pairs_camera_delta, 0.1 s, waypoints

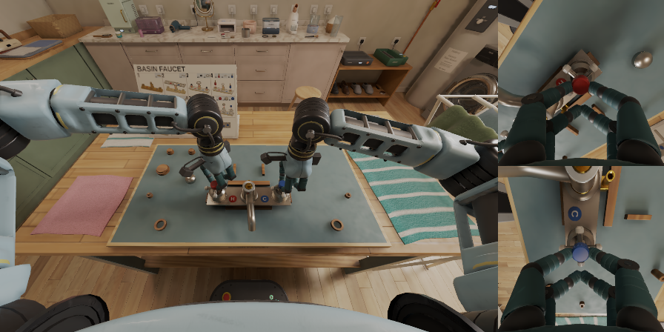R 119 51 492, 0 63 78, -3 -78 62, 17, tips 18 -17 130, 19 16 131, -19 5 126, -19 -5 126. L -88 40 501, 0 63 78, -71 -55 44, 17, tips 19 16 129, 19 -17 131, -19 -5 126, -19 5 126. Base. Head 0 51. Camera 534, 0 -62 -78

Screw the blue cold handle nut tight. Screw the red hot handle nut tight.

R: position x=-5 y=+10 z=-10 rotation rx=+0.1 ry=+28.8 rz=+35.9 grip=-14 thumb thumb_x=+0 thumb_y=+29 thumb_z=-17 index index_x=+0 index_y=-42 index_z=-31 middle middle_x=+0 middle_y=-28 middle_z=-22 ring ring_x=+0 ring_y=+29 ring_z=-23 | L: position x=+5 y=+11 z=-11 rotation rx=+0.0 ry=+30.3 rz=+37.9 grip=-15 thumb thumb_x=+0 thumb_y=-26 thumb_z=-15 index index_x=+0 index_y=+42 index_z=-31 middle middle_x=+0 middle_y=+27 middle_z=-21 ring ring_x=+0 ring_y=-27 ring_z=-21 | base forward=+0 left=-1 turn_left=+0.0 | head pan=-0.3 tilt=-0.2
